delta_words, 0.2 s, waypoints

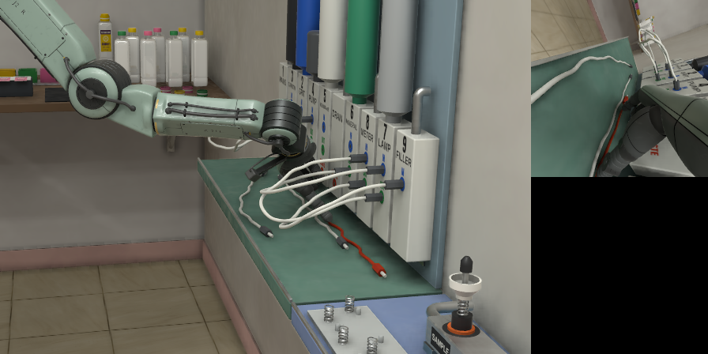R 113 526 1728, 53 83 15, -23 -3 97, 83, tips 20 -13 147, 20 125 148, 8 52 89, -13 48 79. Camera 552, 0 26 96, 100 -2 0

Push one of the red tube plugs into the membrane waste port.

R left 12 down 8 near 4 tipnear 1 tipleft 1 close 1t500500500i500499500m500501501r500500500
